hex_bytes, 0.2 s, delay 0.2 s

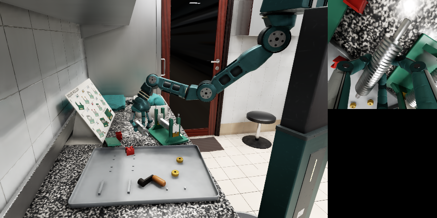R -111 436 952, 2 100 -4, 90 0 43, 39, tips 0 -32 157, 22 13 154, -22 13 153. Base. Camera 1358, 0 33 94, 100 -1 0

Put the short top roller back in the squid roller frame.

8008F1654800800800D72800800800800800800800800800800800800
